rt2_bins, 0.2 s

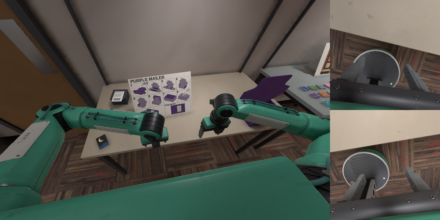R 361 -284 936, -3 -1 -100, 1 -100 1, 86. L 364 -5 931, 16 1 -99, 6 -100 0, 86. Base. Camera 131 -14 1449, 64 -11 -76, -17 -99 0

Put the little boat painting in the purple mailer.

0 128 128 128 128 128 128 55 128 128 128 128 128 128 56 122 165 128
